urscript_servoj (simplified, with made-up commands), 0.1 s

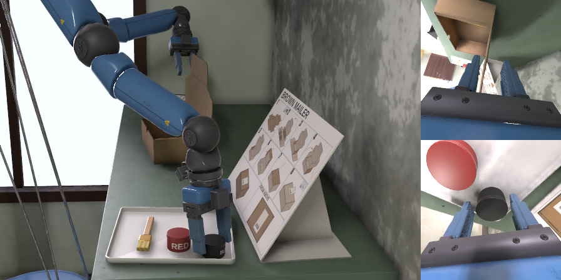R joints 50 38 32 -2 -60 10, 443 -660 32, 9 -14 -99, 86 52 0, 64. L joints 17 28 72 43 -110 -93, 576 216 215, -2 -68 -73, 100 1 -4, 38. Torso joints 777. Base. Camera 160 -1714 593, 24 92 -30, 97 -25 2
right: servoj([0.8758, 0.6585, 0.5588, -0.0304, -1.0500, 0.1663])
right: rq_move(81)
left: servoj([0.2948, 0.4916, 1.2559, 0.7580, -1.9224, -1.6267])
left: rq_move(152)
set_torso([0.777])
set_base([0.000, 0.000, 0.0000])

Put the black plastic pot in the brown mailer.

right: servoj([0.8757, 0.6564, 0.5616, -0.0302, -1.0511, 0.1662])
right: rq_move(89)
set_base([0.000, 0.000, 0.0003])
